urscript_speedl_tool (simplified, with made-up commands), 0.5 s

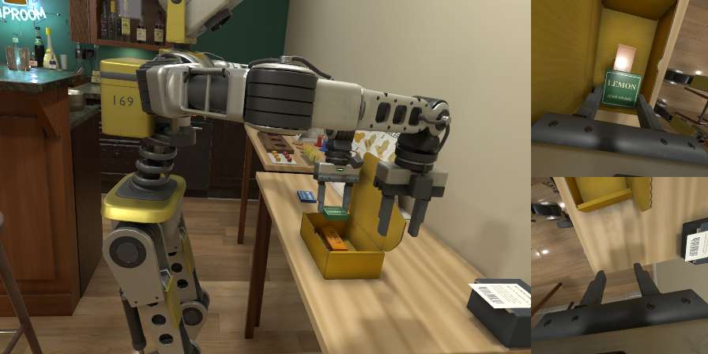R 276 283 628, 0 100 0, 99 0 14, 50. L 221 377 925, 3 98 -20, -99 0 -14, 57. Base. Camera 480, 3 32 95, 99 -11 0

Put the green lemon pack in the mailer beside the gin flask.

right: speedl(in_tool([0.000, 0.000, 0.000, 0.00, 0.00, 0.00]), a=5)
right: rq_move(139)
left: speedl(in_tool([0.205, -0.001, 0.045, 0.00, 0.00, 0.00]), a=5)
left: rq_move(147)
set_base([0.000, 0.000, 0.000])
